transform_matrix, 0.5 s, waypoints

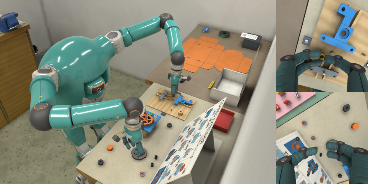R 558 -207 979, 0 0 -100, -95 32 0, 19, tips 0 -19 130, 12 17 130, -12 18 130. L 450 304 880, 1 0 -100, 43 -90 1, 6, tips 0 13 129, 12 -10 131, -12 -8 130. Base. Camera 937 -683 1783, -46 62 -64, 80 61 1
right matrix: -0.317 -0.949 0.003 0.558 -0.949 0.317 0.000 -0.207 -0.001 -0.003 -1.000 0.979; gripper: 0.019; thumb: 0.000 -0.019 0.130; index: 0.012 0.017 0.130; middle: -0.012 0.018 0.130
left matrix: 0.903 0.429 0.009 0.450 0.429 -0.903 -0.005 0.304 0.006 0.008 -1.000 0.880; gripper: 0.006; thumb: 0.000 0.013 0.129; index: 0.012 -0.010 0.131; middle: -0.012 -0.008 0.130
base: 0.000 0.000 0.000

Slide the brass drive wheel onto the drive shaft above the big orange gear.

right middle: -0.012 0.017 0.130
left matrix: 0.503 0.864 0.008 0.460 0.864 -0.503 -0.009 0.119 -0.004 0.011 -1.000 0.966; gripper: 0.000; thumb: 0.000 0.007 0.126; index: 0.012 -0.002 0.126; middle: -0.012 -0.005 0.129
